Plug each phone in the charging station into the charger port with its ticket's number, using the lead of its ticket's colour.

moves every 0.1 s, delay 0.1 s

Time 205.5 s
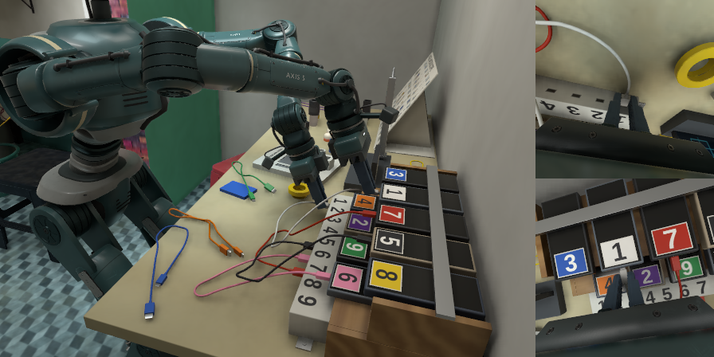C527 R551595422539591486467499406011e465530397 L531620451538591487532500595015e508538526

R510500497 L512500496
hold
hold
R505500498 L504500498
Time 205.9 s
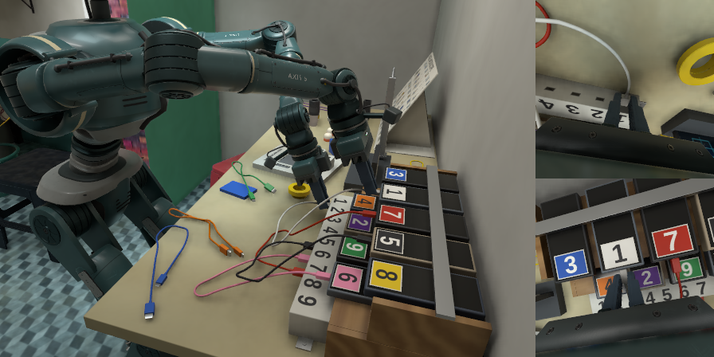C527 R552595422539591486467499406011e466531398 L532620451538592487532500595015e508538526

R500500500500500497513 L501500499499500498513
L500500499
R500499500 L499500500
hold
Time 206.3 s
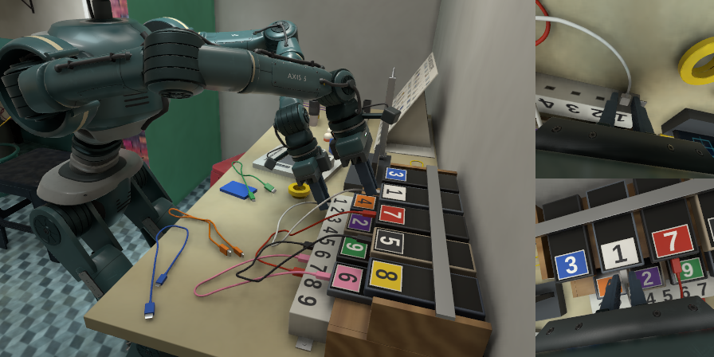C527 R552595422540590486467500406020e465529397 L532620450539591487532500595028e508538526

L500499500
R500498500 L498495500
R500495500 L496489500500501500496
R499492501 L491480498500502500500
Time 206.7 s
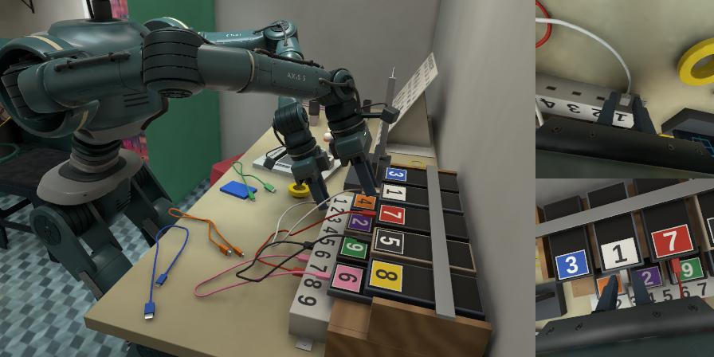C527 R552595422541590486467500406024e465529396 L532620451539591486532500595028e508537526

R499491499 L484473495500504500500
R498491493500498500500e496493495 L474470489500508500500
R498492487500495500500e494494490 L465472484500511500500
R498493484500492500500 L457481479500512500500
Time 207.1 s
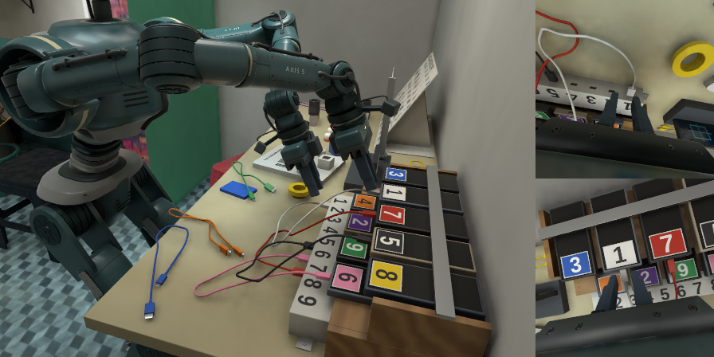C527 R551591421541590486468500405024e464527395 L525609448538591484539500592024e507531527

R498494485500490500500 L454491477500512500500
R497494484500489500500 L454499476500512500500
R497493484500489500500 L453505476500511500500
R497494484500489500500 L453511477500510500500e492503468
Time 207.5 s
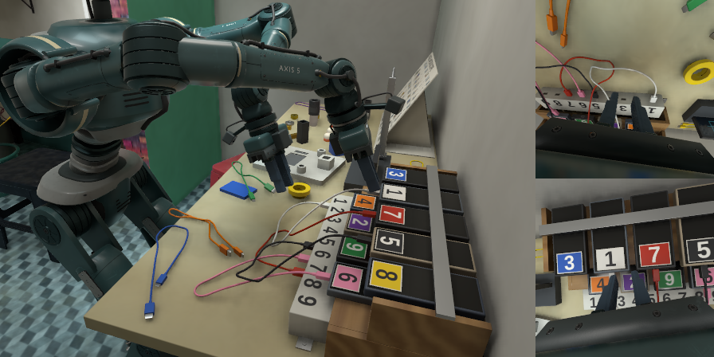C527 R550588414543590492482500402024e460527388 L505604439535591477555500584024e505527520

R498495484500490500500 L454513477500509500500e491504468
R498496485500492500500 L455516477500509500500e489508466
R498497487500494500500 L456518478499508500500
R499498491500496500500 L459520480499507500500
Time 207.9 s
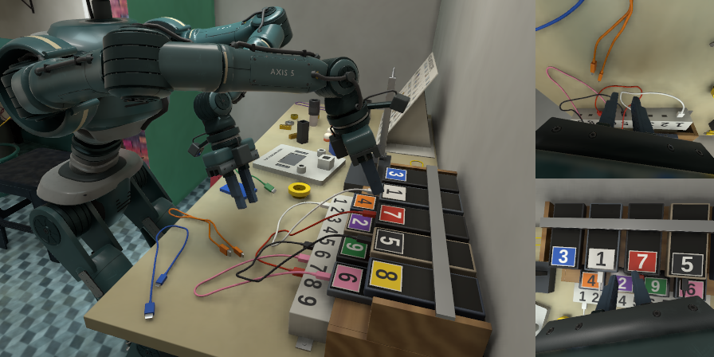C527 R549586408543590498495500400024e456527382 L488608430532591473565500576024e500529505

R500499494500497500500 L465521483500505500500
L477518488500503500500
L488513494
L496506498
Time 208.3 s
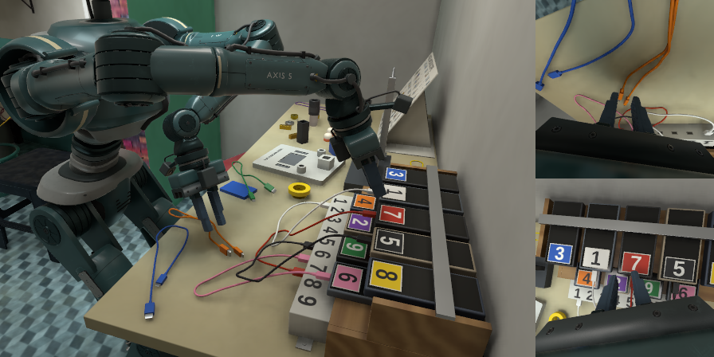C527 R548585405543590500501500400024e455528380 L471617422530591470572500570024e495535493

hold
hold
L501507501
L502514501500501500500
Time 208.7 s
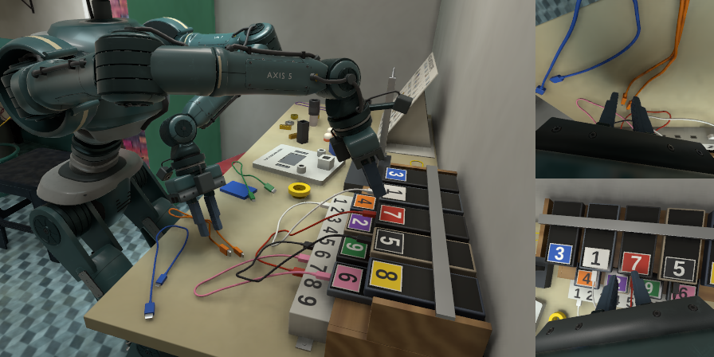C527 R548585405543590500501500400024e455528380 L469620421530591470572500569024e494536492

L501516500
L500513500
L500509500
L500506500
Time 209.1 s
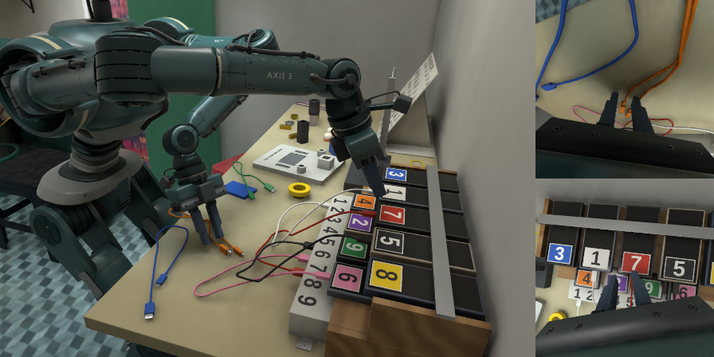C527 R548585405543590500501500400024e455528380 L470626422529591469573500569024e494540491

hold
L500501500
L500500500500500500476
hold
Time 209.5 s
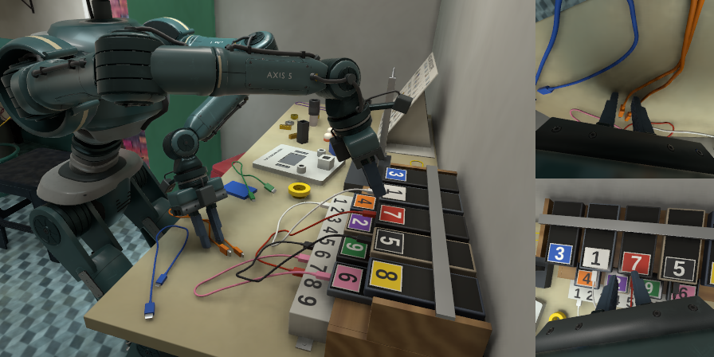C527 R548585405543590500501500400024e455528380 L470627422529590469572500569024e494541491

hold
hold
hold
hold
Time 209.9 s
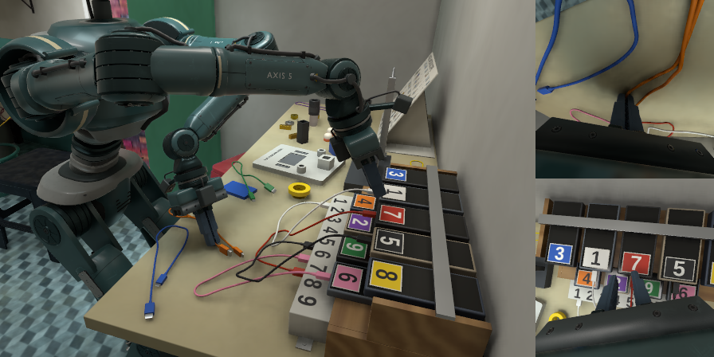C527 R548585405543590500501500400024e455528380 L470627422529591469572500569003e494541491

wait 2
L501487500
L501475501499500501500
L501473501496500505500
L501479500492500509500
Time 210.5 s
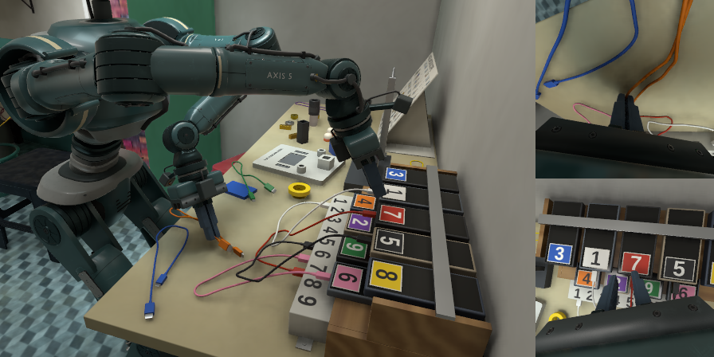C527 R548585405543590500501500400024e455528380 L470622422529591469573501569003e495537492

R500500500 L500485499489500512500
L499488499487500514500
L500489499487501514500
L500489499487501514500
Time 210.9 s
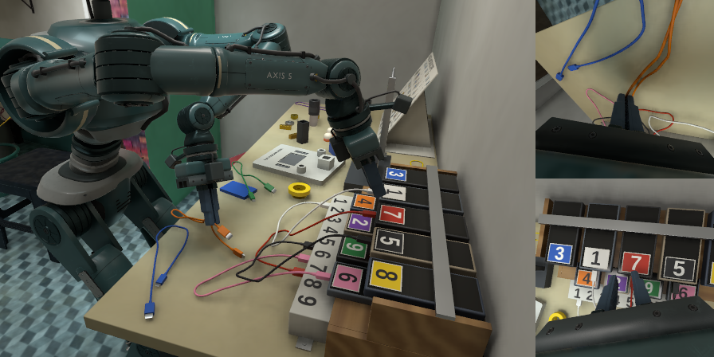C527 R548585405543590500501500400024e455528380 L470614421513588455570523567003e502538504

L500489500487500514500
L501489500487500514500
L502489501487501513500
L503489501487501513500
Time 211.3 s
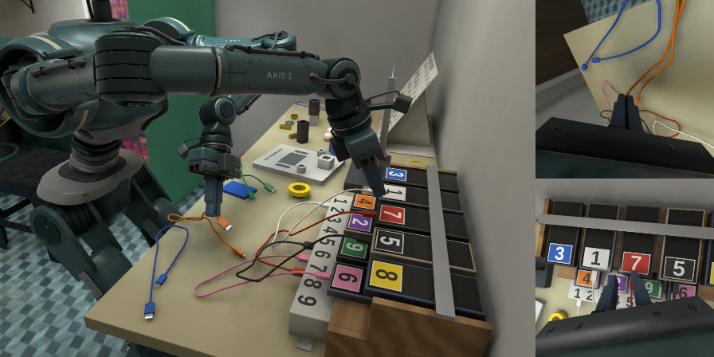C527 R548585405543590500501500400024e455528380 L470610421497580441564547561003e507544519

L503489502487500514500
R498500500500500500503 L503489503487500514500
R489499503500504500500 L503490503487500514500e501508524
R477498506500508500500 L503490503487501514500e500502518
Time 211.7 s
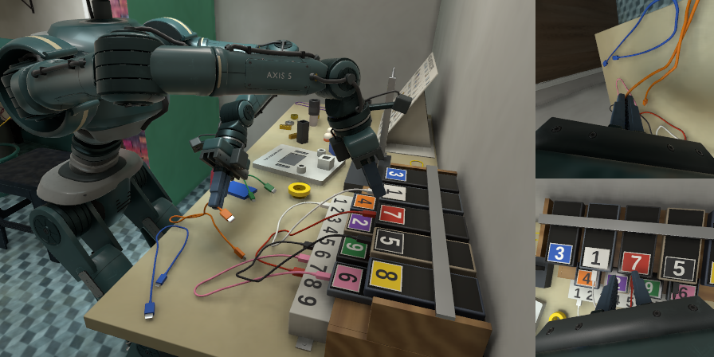C527 R548585405543590500501500400027e454528380 L471604422480563425550573547003e509551532

R466496509500512500500e483480490 L503490504487501514500e500488512
R458495511500515501500e481476491 L505490503487500514500
R454495512500517501500e482478493 L507490504487500513500
R453496512500517500500e483481494 L508491505487500513500
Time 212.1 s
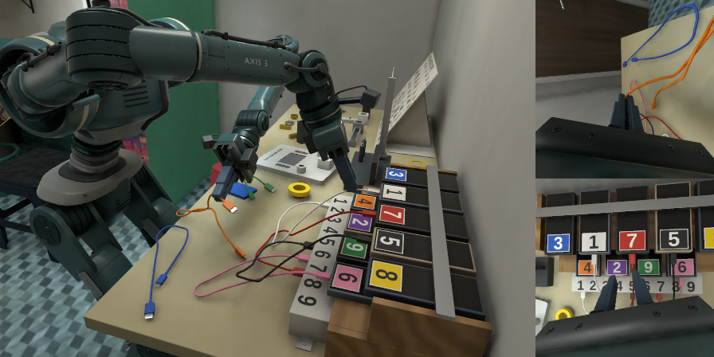C527 R535583409543590493484500401027e448520376 L473600424468541415533589531003e509545536

R454496512500517500500e485482497 L506492506487501514500
R453495512500517501500e487483499 L507493506487501514500
R453495513500517501500e489484501 L507495505487501513500
R453495513500517501500e491484503 L507495505488500512500
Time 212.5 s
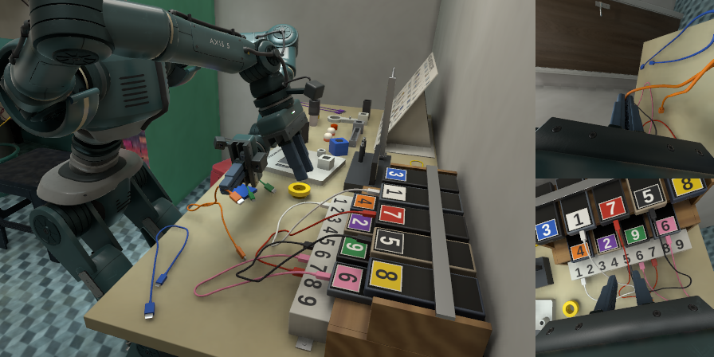C527 R514582414540590483460500408027e441512374 L476596426462517409513598513003e509542535

R453496513500517501500e492485505 L505497505491500510500
R453496513500517501500e493485506 L504498504494500507500
R455496512500516501500e495486507 L502499502497500503500
R459496511500514501500e496486508 L501499500499500501500
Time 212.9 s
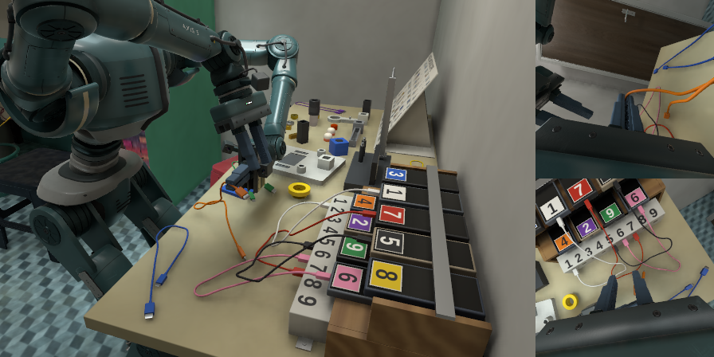C527 R493580420534590473438500422027e437506376 L479595428460498408498600499003e509548536

R468497509500512501500
R477497507500509501500
R488499504
hold
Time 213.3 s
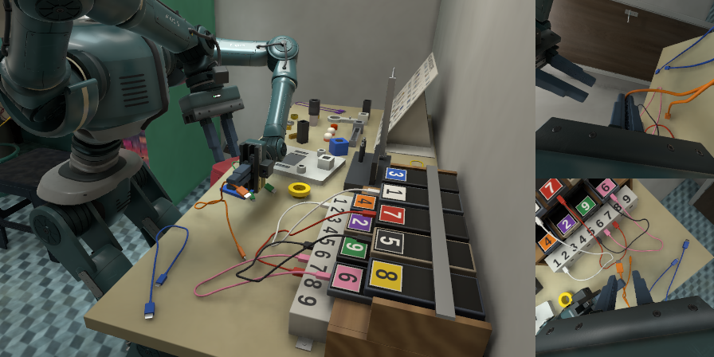C527 R479578424528590468425500434027e435501379 L479595428460497408497600498003e509549536

hold
hold
R502504499504500499500
R505509499508500498500
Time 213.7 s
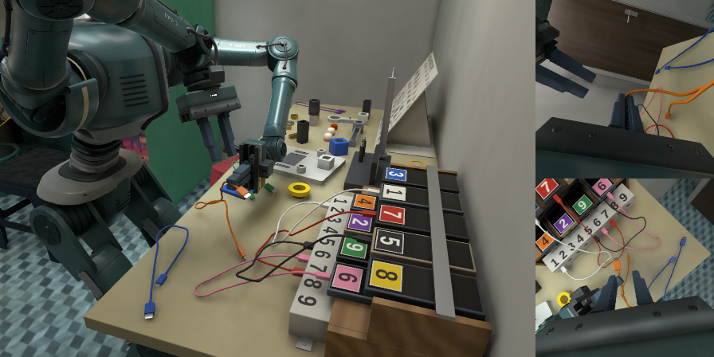C527 R478578424527591468425500434027e435501379 L479595428460497408497600498003e509549536

R507514497512500498500
R509517497514500498500
R509517496514499498500
R508515497513499497500
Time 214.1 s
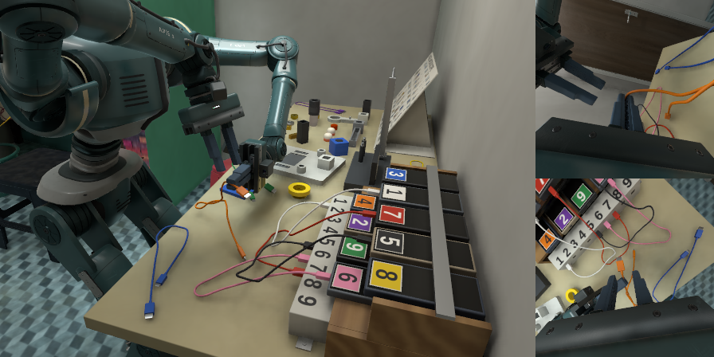C527 R481584423530594483425512435027e432508370 L479595428460497408497600498003e509549536

R506512498511500498500
R504508498508500499500
R503504499
R501501500
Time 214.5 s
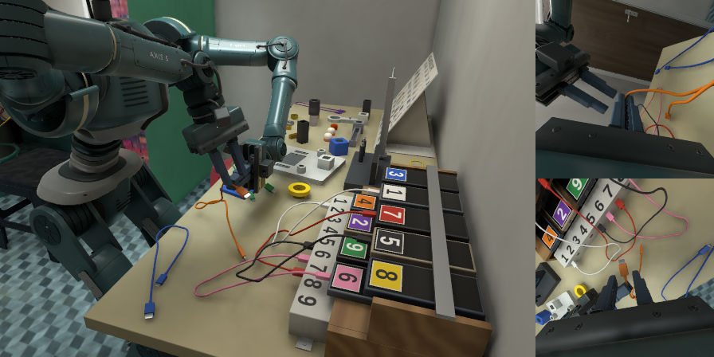C527 R484589422533594498426525438027e427516363 L479595428460497408498600498003e509549536

hold
hold
R502506500
R504512500e506502502
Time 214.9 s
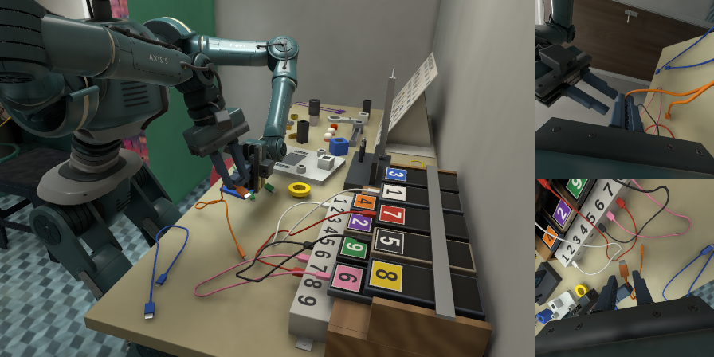C527 R484590422533594499426525438027e427516363 L479595428460497408498600498003e509549536

R505513499501501499500e505503502
R504511499
R503508500500500500500
R502505500
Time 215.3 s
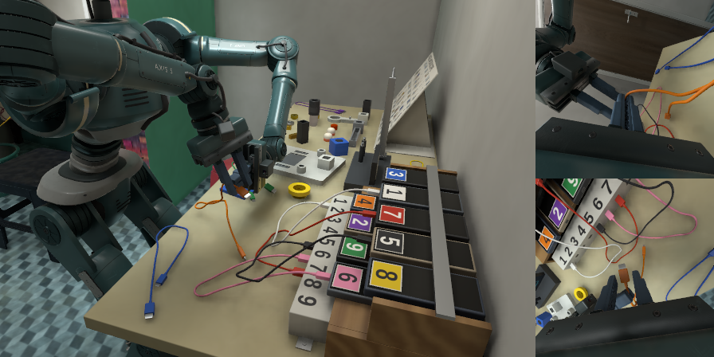C527 R486595422534594499426527439027e429518363 L479595428460497408497600498003e509549536

R501503500
hold
hold
R500500500500500500473
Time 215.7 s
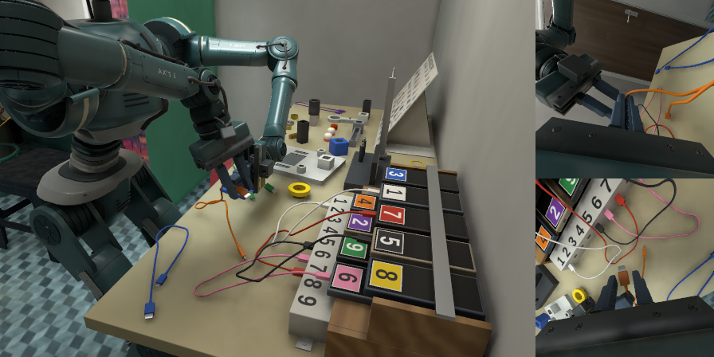C527 R486596422534594499426526439027e430519363 L479595428460497408497600498003e509549536

hold
hold
hold
hold
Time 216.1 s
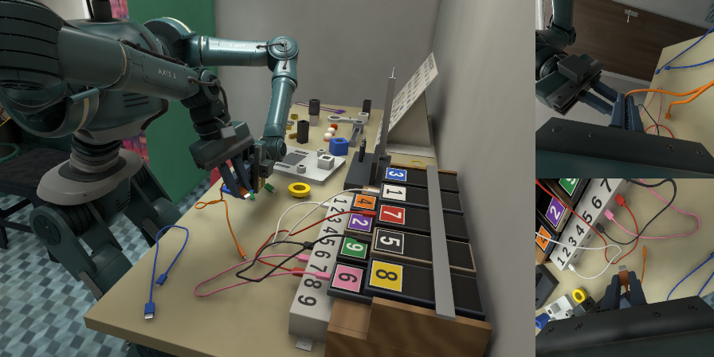C527 R486596422534594499426526439015e430519363 L479595428460497408497600498003e509549536

hold
L500500500500500500519
hold
hold
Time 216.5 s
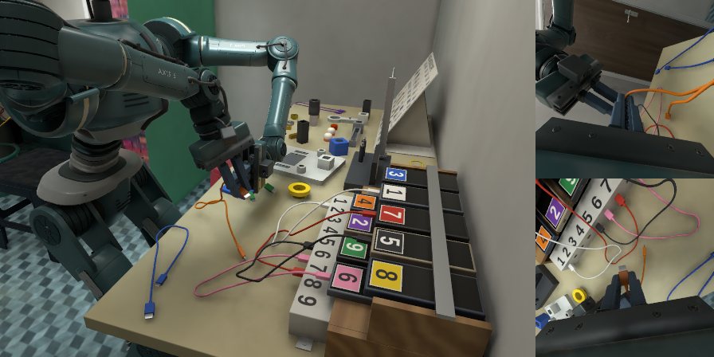C527 R486596422534594499426526439015e430519363 L479595428460497408497600498003e509549536

hold
hold
hold
L501500502
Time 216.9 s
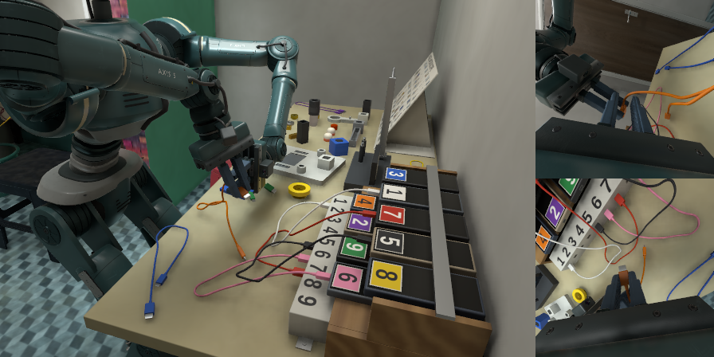C527 R486596422534594499426526439015e430519363 L479595428460497408497600498022e509549536

L504500510e499505512
R500498500 L508501519e499506524
R501492500498499500500 L511502527e497506531
R501484499496499501500 L512501529
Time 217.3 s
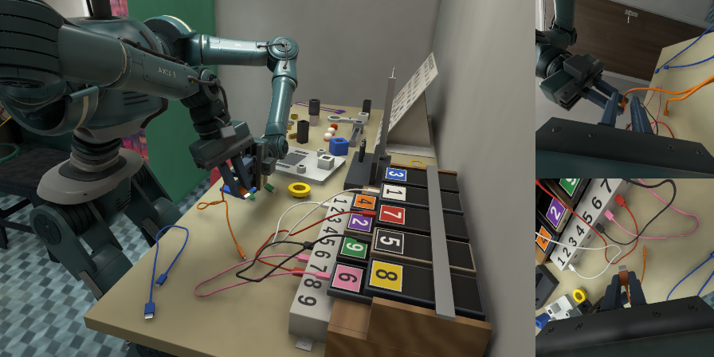C527 R486596422534594499426526439015e430518363 L480594431460497408497600498022e509550542

R503475498494498501500 L510500524
R505473498492498501500 L507502516
R507470497492498501500 L504500508
R509470497492498501500
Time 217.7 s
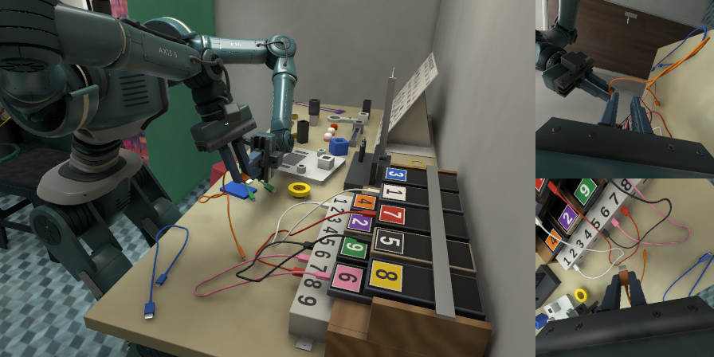C527 R488586421533594492427520435015e430513366 L485595442460497408497600498022e507549551

R511471496492498501500e502483513
R512472495492498501500e502483513
R511475496493498501500
R511478497494498501500
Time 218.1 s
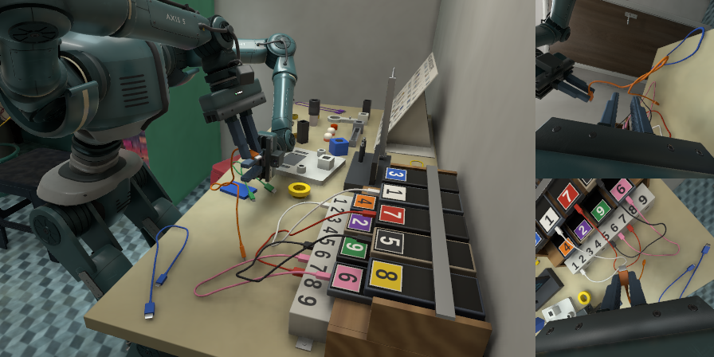C527 R492574419532593482429511431015e431506371 L485595443460497408497600498022e507549552

R510482497495499501500
R509484497495499500500
R508486497495499500500
R508487497496499500500
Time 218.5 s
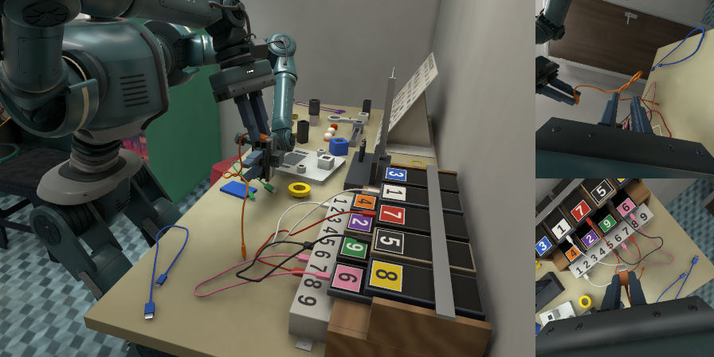C527 R496565418531592475430504429015e433502375 L485595443460497408497600498022e507549551

R507490498497499500500
R504493499
hold
hold
